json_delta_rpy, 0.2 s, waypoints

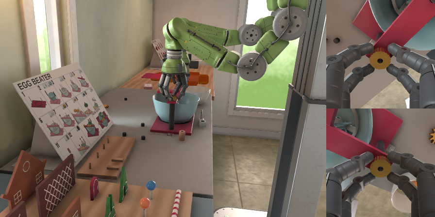R 436 -163 976, 0 0 -100, 50 -87 0, 20, tips 19 -18 146, 18 18 146, -18 18 146, -18 -17 146. L 438 107 976, 0 0 -100, -79 -62 0, 20, tips 19 18 146, 18 -18 147, -18 -17 146, -18 18 147. Base. Camera 319 1184 1269, 14 -94 -31, -99 -15 3

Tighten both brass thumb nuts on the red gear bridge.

{"right": {"position": {"x": 0.4, "y": 0.0, "z": -0.4}, "rotation": {"roll": 0.0, "pitch": 0.0, "yaw": -0.1}, "grip": 0.15, "thumb": {"thumb_x": -0.4, "thumb_y": 1.5, "thumb_z": -0.8}, "index": {"index_x": 0.0, "index_y": 0.0, "index_z": -0.1}, "middle": {"middle_x": 0.0, "middle_y": -0.5, "middle_z": 0.1}, "ring": {"ring_x": 0.0, "ring_y": 0.0, "ring_z": -0.1}}, "left": {"position": {"x": 0.8, "y": -0.3, "z": -0.5}, "rotation": {"roll": 0.0, "pitch": 0.0, "yaw": -0.1}, "thumb": {"thumb_x": 0.0, "thumb_y": -0.5, "thumb_z": 0.0}, "index": {"index_x": 0.0, "index_y": 0.1, "index_z": 0.0}, "middle": {"middle_x": 0.0, "middle_y": -0.3, "middle_z": 0.1}, "ring": {"ring_x": 0.0, "ring_y": -0.1, "ring_z": 0.0}}, "base": {"forward": 0.2, "left": 0.0, "turn_left": 0.0}}
